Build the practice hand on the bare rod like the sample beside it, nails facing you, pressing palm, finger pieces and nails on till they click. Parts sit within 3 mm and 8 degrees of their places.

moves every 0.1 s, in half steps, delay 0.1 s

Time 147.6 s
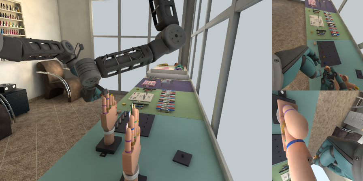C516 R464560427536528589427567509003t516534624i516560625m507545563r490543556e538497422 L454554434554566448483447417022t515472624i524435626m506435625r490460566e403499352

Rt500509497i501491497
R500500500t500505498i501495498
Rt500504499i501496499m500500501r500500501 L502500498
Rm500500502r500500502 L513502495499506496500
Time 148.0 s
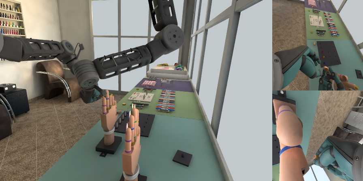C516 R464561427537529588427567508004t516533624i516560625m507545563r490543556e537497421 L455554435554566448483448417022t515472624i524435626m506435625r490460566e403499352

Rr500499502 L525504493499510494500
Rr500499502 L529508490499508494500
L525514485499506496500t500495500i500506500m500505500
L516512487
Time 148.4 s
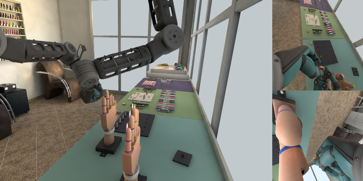C516 R464561427537529588427567508004t516533624i516560625m507545565r490542558e537497421 L460556432554563444477448418022t515472624i524435626m506435625r490460566e404500353

Lt500495500i500507500m500505500
L500500500t500496500i500507500m500505500
Lt500496500i500507500m500505500
Lt500496500i500507499m500505500
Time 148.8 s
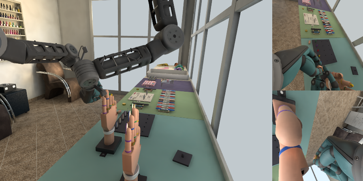C516 R464561427537529588427567508004t516533624i516560625m507545565r490542558e537497421 L461557431553563444476448418008t515466624i524443626m506442626r490460566e405500352

Lt500499500i500503499m500501500
Lt501494498i499504498m500502498
Lt501489496i498505498m500504497r500500497
Rt501504499i500497499m500499501 Lt502486495i498506498m500506497
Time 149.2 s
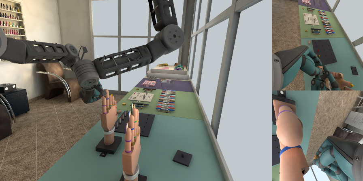C516 R464561427537529588427567508004t515533624i516560625m507545565r490542558e537497421 L461557431553563444476448418005t515464624i524447626m506443625r490460566e405500352

R500500498t500501500i500499500m500500501 Lt501488496r500500497
Rt500499500i500501500m500501500 Li498507497m499507497r500500497
R500500498t500497500i500503500m500501499 L500500500t501490497
R497498495t500499500i500500499 L498496502r500500497
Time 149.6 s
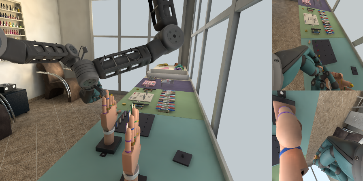C516 R463561426537529588427567508006t515532624i516561626m507545565r490542558e537497421 L461557431553563444476448418003t515463624i524447626m506443625r490460561e405500352

R488488474t500498500i500502500 L488474509
R480478461498502502500t500495500i499505500m500498503r500499503 L472448514r500499497
R484474499489512517500m500499503r500499505 L460420514502506500500
R496476552480522531500i499504500m500497505r500499505 L456398513506512499500
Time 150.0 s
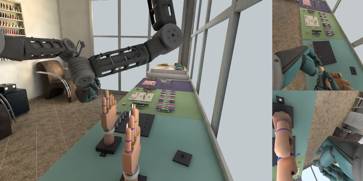C516 R461558421537531587425566509011t515528624i516565625m507544566r490541560e534497418 L457549433553563444475448418003t515463624i524447625m506444625r490459558e403500353

R513492593476530540500m500498504r500499504 L454382514510518500500r500499498
R522512606471534547500m500499504r500500503 L454378503512524500500
R528526613469534549500r500500502 L456376495516532499500e460484525
R530536616471534549500m499500502 L461376488522540497500e461482529
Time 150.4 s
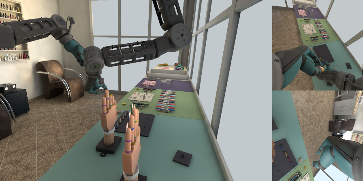C516 R464559441541560569411542517014t515526624i515568625m507542571r490540565e546495427 L446524435544569442463455419003t515463624i524447625m506444625r490458556e394497356

R532546614473534546500m499501502 L470386476528550498500e443472528
R535556609474532544500 L482402463533558499500e430462527
R536564603476528540500 L498430453533562499500e428458519
R536574597477526535500m500501501 L514458450532564497500e451468508
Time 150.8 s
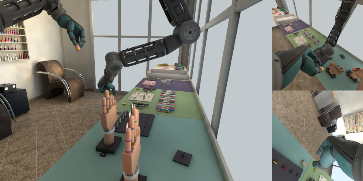C516 R470570464530584545407515534014t515526624i515568625m506543573r490540566e560488443 L440501429523582447433473430003t515463624i524447625m506444625r490458556e382491362

R534580585482522530500m500501501 L527484445534564497500
R534582573485518526500 L541506442534562497500
R527572550491510516500 L553532442534562497500
R517556531496504509500 L564554446534560497500
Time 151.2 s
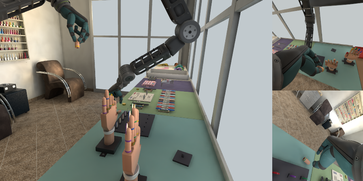C516 R477588481517594529412502547015t515526624i515568625m506543574r490540566e563486450 L446499417502593464407488464003t515463624i524447625m506444625r490458556e375487361

R507532513e490508502 L575574450532556497500
Re497502505 L583588456528552498500
R500500502500500500500 L585596468524544499500
L581598479520534498500
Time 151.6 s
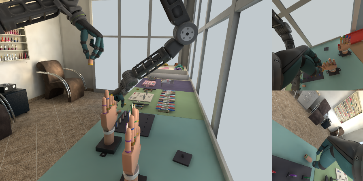C516 R479593484515595528412500547015t515526624i515568625m506543574r490540566e561487450 L463517408493599488400493503003t515463624i524447625m506444625r490458556e380490357

L575594486516526499500
L564586493512520498500
L547568498508512498500
L527550501504506499500t501489496i499505498r500499500
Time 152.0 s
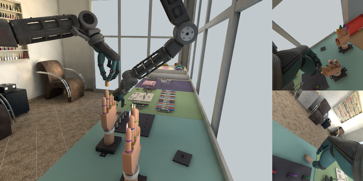C516 R479594484515595528412500548015t515526624i515568625m506543574r490540566e561487450 L478536406492600500403493521003t515463624i524447625m506444625r490458556e389495359

L512526500
L502508500
hold
hold
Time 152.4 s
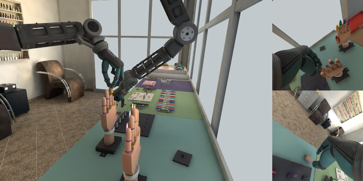C516 R479594484515595528412500547015t515526624i515568625m506543574r490540566e561487450 L481541406493600502403492523002t515463624i524447625m506444625r490457556e391496359

hold
R493516487 L500502498501496494500
R487534476 L500504498502494489500
R485544477 L497506495
R494540491t500505500i500495500 L500506500
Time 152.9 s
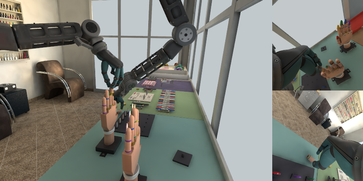C516 R477597482515595528412500547015t515526624i515568625m506543574r490540566e558489447 L481542406497600502402496520002t515463624i524447625m506444625r490457556e390495357

R500526500 L500508502
R500510502i500495500 L500508500
R500502500t500504500i501495500 L500506500
Rt500504500i501495500
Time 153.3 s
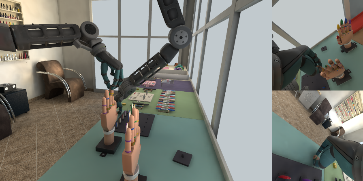C516 R477603480515595528412500547008t515530624i515564625m506544574r490540566e554492445 L481543406497600502402497520002t515463624i524447625m506444625r490457556e390495356

Rt500504500i501495500
Rt500501499i500497499
Rt501506498i501493498m500500499r500500499 L498504500500498500500t501487495i498507497m500508496
Rt501511496i501489496m500500497r500500497 L496506499501496494500t502480492i497511496m500511494
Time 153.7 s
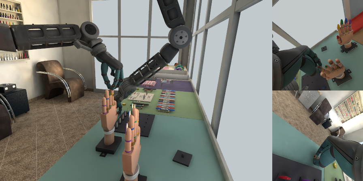C516 R476603481515595528412500547005t515532625i516561626m506544574r490540566e554492445 L481543406498600502402497520002t515462623i524447625m506444625r490457556e390495356

Rt501513496i501488496 L493508497502494491500
Rt501513496i502488496m500500497r500500497 L493508497503496493500t502480492m499512494
Rm500500497r500500497 L494510499502498498500
Rm500500497 L494514499
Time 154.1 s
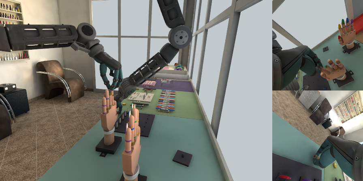C516 R477603480515595528412500547003t515533624i516559625m506544571r490540563e554492445 L481544405502600504401502517001t515462623i524448625m506444625r490457556e388494353

Rm500500497r500500497 L493520497
L491526498
Rm500500497r500501497 L491528498
L491526498t503480492i497511495m500511495
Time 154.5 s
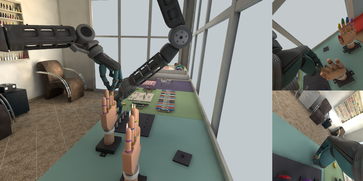C516 R477603480515595528412500547003t515533624i516559625m506544568r490540559e554492445 L480544405504600505401503517001t514461623i524448625m505444625r490457556e388494352

hold
Rm500500497r500501498 L496512499
L498506500
L498504500
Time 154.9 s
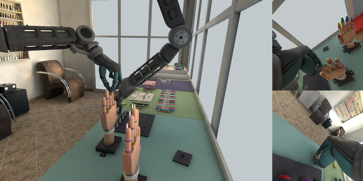C516 R477603480515595528412500547003t515533624i516559625m506544565r490542557e554492445 L480545405503600504401503516000t514461623i524448625m505444625r490457556e388494352

L498506500
hold
hold
L496506501498510502500
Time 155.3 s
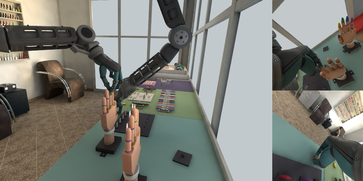C516 R477603480515595528412500547003t515533624i516559625m506544563r490542556e554492445 L481545406503600504401502517001t514461623i524448625m505444625r490457556e388494353

L496506501498522502500
L496506501500526500500
L496506499500528500500
L496506501500528502500
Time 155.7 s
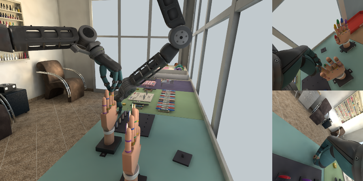C516 R477603481515595528412500547003t515533624i516559625m506544563r490542556e554492445 L480545406503600504404502529000t515461623i524447625m505444625r490457556e388494357

Rt502512497m500501499r500501500 L496506501498526502500t501481492i496513495
L496506499498516502500
hold
hold
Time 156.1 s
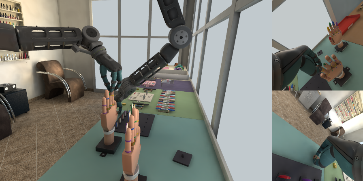C516 R477603481515595528412500547004t515533624i516559625m506545562r490543556e554492445 L480545406504600503410502544000t517460623i524446626m505444625r490457556e388494363

hold
R504472499 L498506500500490502500
R514438497502498498500 L498506500500480502500t499482492i496515493m501510495
R527410492506494491500e565454529 L498506500500486500500
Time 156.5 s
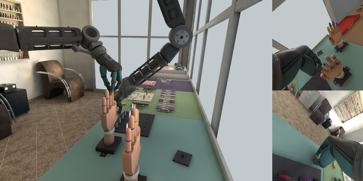C516 R477601480515595528412500548003t515534624i516559625m506545562r490543556e556491445 L480545406503600503409502542000t516461623i524446626m504444625r490457556e388494363

R536394486509490484500e571442536 Lt499486494i497511495m501508496
R545386480512484477500e569436537 Lt500495498i499503499m500503499
R552386475514478470500e560434534 L496504501t501500500i500498500m499499500
R557390468519474463500e552438532 L496502501t500502500i500496500m499497500
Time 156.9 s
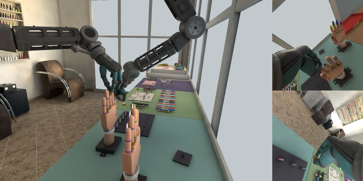C516 R485578478522591535409507541003t516534624i516559625m506545562r490543556e570479452 L481545406504600504407502536002t516462623i524446626m506444625r490457556e388494360

R562394463522472459500e540444526 L498498500498498502500t500501500i500499500m499499500
R567402458525468452500 L498480500494494501500t500502500i500498500m500498500
R568412453528464447500 L501462504487488499500t500507501i500490500m500493500r500501502
R567426449530462447500 L507464513474474495500t499507501m501493500r500502506
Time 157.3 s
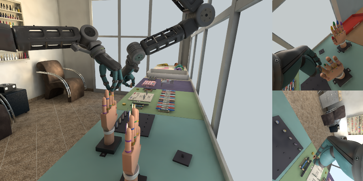C516 R499555470538575554407530524003t516534624i516559625m506545562r490543556e580466458 L480543406503600502406502534006t516463623i524443626m504441625r490457556e388494360

R566440445529462445500 L514474520460460492500t499506501i500493500m501495500r500503507e527512494
R562452442529462445500 L517486525453454491500r500502506
R557462439530462447500 L518494529453454491500t500502500i500501499m501500500r500501504
R554474436530462447500 L521500532453454491500r500500503
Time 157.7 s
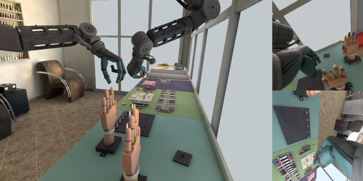C516 R513540460543544579422561508003t516534624i516559625m506545562r490543556e583462455 L483537409511597477401513506021t515470624i524434626m505435625r490460563e392496360

R549484431527464445500 L523504534453452491500t500501500
R539496420527464445500t502512496 L523508534453452491500
R526508409526466450500 L523510532453452491500
R498524402517476466500 L525512534455452491500
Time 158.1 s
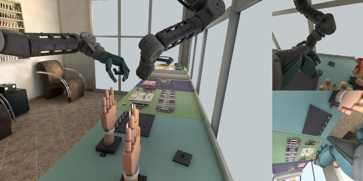C516 R523535445528510595450587506003t516534624i516559625m506545562r490543556e583465443 L488537415530582451407514466022t515471624i524435625m506435625r490460566e400499359

R469538402509488484500 L525514534456454493500
R456538425503496493500 L526514535454454493500
R459530451 L528514535453452491500
R477516478500500500500 L532514534455452491500
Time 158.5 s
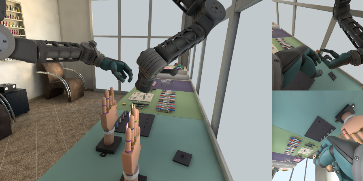C516 R518541425517497598465593509003t516534624i516559625m506545562r490543556e575474425 L495539422554560441426501433022t515472624i524435625m506435625r490460566e408501357

R492506493 L531512532460456492500
L528508529468466494500
L521506522477476497500
L509504514487486499500
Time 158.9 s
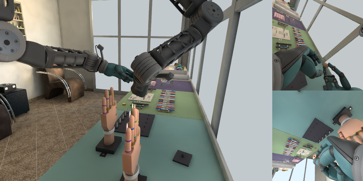C516 R515543422517496598465593510003t516534624i516559625m506545562r490543556e572476422 L502541429575538446449481416022t515472624i524435625m506435625r490460566e417502355

hold
L500500500
L500500498500500500500
L504498497
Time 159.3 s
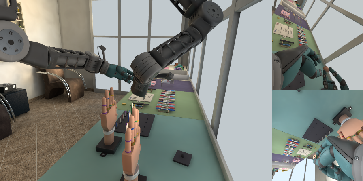C516 R515543422517497598465593509003t516534624i516559625m506545562r490543556e572476422 L504541431579534449455477414022t515472624i524435625m506435625r490460566e418502354

L515494493496498503500
L526490486495498507500
L531494481497498505500
L527502484498498502500t500496500i500503500m500505500
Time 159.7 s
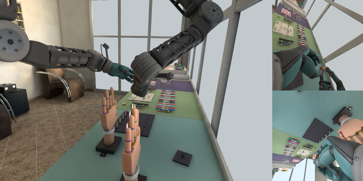C516 R515543422517497598465593509003t516534624i516559625m506545562r490543556e572476422 L508540429579535449456473414022t515472624i524435625m506435625r490460566e419502353

L518504488
Lt500496500i500504500m500505500
L500500500t500496500i500504500m500505500
Lm500505500
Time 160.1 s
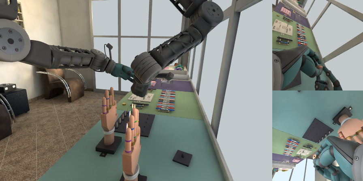C516 R515543422517497598465593509003t516534624i516559625m506545562r490543556e572476422 L511540427579535449457473414013t515468624i524438625m506440625r490460566e421502351

Lt500501500i500504500m500502500
Li500504500m500500499
Li500504500
Li500504501
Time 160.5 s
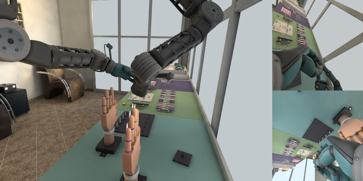C516 R515543422517497598465593509003t516534624i516559625m506545562r490543556e572476422 L511540427579535449457473414011t515469624i524443625m506441625r490460566e421502352

Rt501509497i501491497 Li499504500
Rt500503499i500497499 Li499505500
R500500498t500499500i500501500 Lt500495499i499502499m500502500
Rt500497500i500503500 Lt500491498i499503498m500503499r500500497
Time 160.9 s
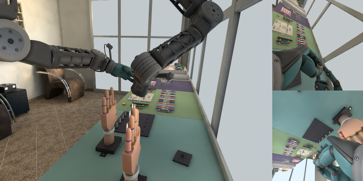C516 R515543422517497598465593509004t516533624i516560625m506545562r490543556e572476422 L511540427579535449457473414010t515469624i524447626m506441625r490460566e421502352

R498500492t500495500i500504500 L498500500t500493498i499502498
R495500466500498500500t500491500i500509500m500499505r500498504 L483492508505508503500t501494499i499503499m500503499r500500497
R492504451500492500500t499493500i499507500m500499504r500499505 L468482511513516505500t501493498i499504498m500505498r500500497
R502514510500482500500t499496500m500499508r500499505 L458476503526528509500t501492498i499505498
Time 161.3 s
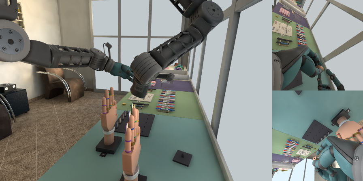C516 R515543417516497599465593509014t516526624i516567625m506544565r490542558e571477420 L508539428576538447454474415008t515466624i523446625m506441625r490460563e420502353

R518522584500472500500m500499507r500499506e533492591 L457474491537540511500r500500497
R525522628500470500500m500500507r500499505 L461474481543548511500m499506498r500499497
R522520626500476500500m500500503r500499504 L461476469543550511500t501490497i499505498m499506497
R517516601500482500500m500500502 L463478459544550513500t501489497i499506498m499507497r500499498
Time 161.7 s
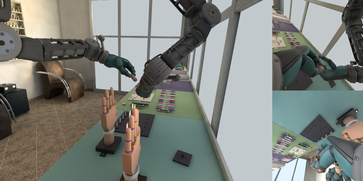C516 R517547435497496600464593502017t515524624i515570625m506543573r490541565e576475434 L498535425555560441431492428007t515466624i523446625m506442625r490459559e411501358

R512512575500488500500 L464480456546550513500t501488497r500499498
R507506542 L467484452544550513500
L469488449544550513500r500499499
L471490449544550513500r500499499
